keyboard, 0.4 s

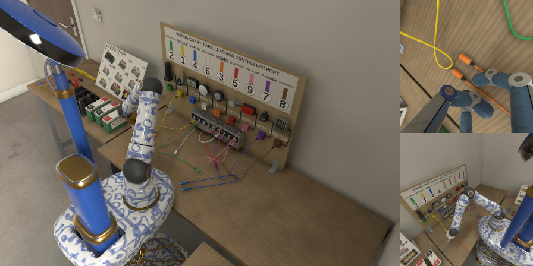R -286 1185 1353, 32 88 36, -57 48 -66, 29, tips 0 28 102, 16 9 132, -17 9 132. Base. Camera 1236, 0 66 75, 100 -1 0

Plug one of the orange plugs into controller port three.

> d3 f3 w2 q1
